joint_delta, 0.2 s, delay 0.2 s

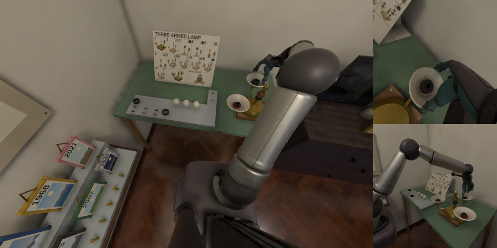R joints 16 39 -13 69 41 49 -59, 673 -175 933, -1 0 -100, 97 25 -1, 96, tips 15 -13 123, 24 105 124, 6 107 125, -10 40 66, -21 39 59. Torso joints 558. Base. Camera 8 162 1427, 49 7 -87, 14 -99 0

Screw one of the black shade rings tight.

R509506511499507500476477t500517501i500485501m500487500r500500500l500500500 B500500500
